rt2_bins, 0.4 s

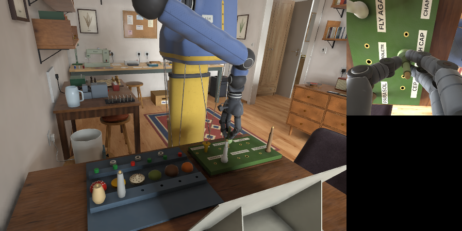R 575 -123 854, -1 1 -100, -100 0 1, 5, tips 0 -15 177, 15 11 178, -15 12 179. Base. Camera 1310 -721 1293, -86 35 -36, 37 93 3

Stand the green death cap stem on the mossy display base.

0 129 129 125 124 133 128 255 128 128 128 128 128 128 128 128 128 128 128 128
